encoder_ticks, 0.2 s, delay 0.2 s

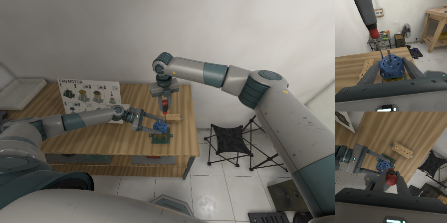R joints 82 -6 -90 77 -98 89 48, 569 167 1109, 1 0 -100, 58 -82 0, 31. L joints 31 58 -63 99 125 -33 96, 531 188 973, 23 -85 -47, -97 -26 0, 83. Torso joints 923. Base. Head 16 51. Camera 129 25 1643, 61 18 -78, 28 -96 0
2984,1984,1022,2926,931,3057,2591,31,2396,2703,1332,3175,3471,1674,3144,83,923,0,0,2048,2232,2624

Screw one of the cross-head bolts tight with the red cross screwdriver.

2959,1985,1053,2925,902,3085,3330,0,2397,2703,1331,3175,3471,1673,3145,73,923,0,0,2048,2234,2624
